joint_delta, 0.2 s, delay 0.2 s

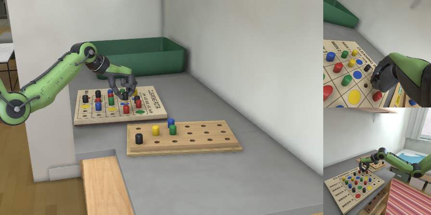R joints 24 13 95 -71 16, 639 -275 884, 21 -6 -98, 94 -26 22, 15, tips 15 31 124, 24 61 125, 6 61 125, -10 43 56. Torso joints 680. Base. Camera -211 -1211 1299, 70 63 -35, 66 -75 -1

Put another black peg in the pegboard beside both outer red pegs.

R494492484527495485t501510498i499494498m500496499r500500500 B500500500
